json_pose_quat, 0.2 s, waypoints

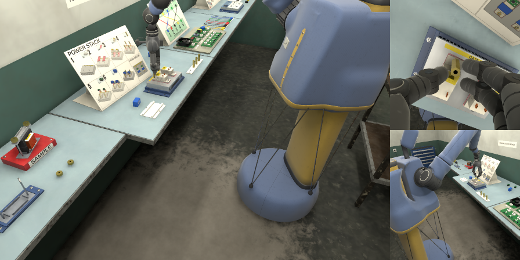R 805 -131 929, 0 0 -100, -6 -100 0, 17, tips 0 -21 177, 15 19 178, -15 19 178. Base. Camera 752 1184 1579, -10 -77 -63, -99 11 3
{"arm": {"position": [0.805, -0.131, 0.929], "rotation": [0.001, -1.000, 0.030, 0.001], "gripper": 0.017, "thumb": [0.000, -0.021, 0.177], "index": [0.015, 0.019, 0.178], "middle": [-0.015, 0.019, 0.178]}, "base": [0.000, 0.000, 0.000]}

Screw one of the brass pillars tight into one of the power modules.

{"arm": {"position": [0.804, -0.133, 0.929], "rotation": [0.001, -0.985, -0.172, 0.002], "thumb": [0.000, -0.022, 0.177]}}
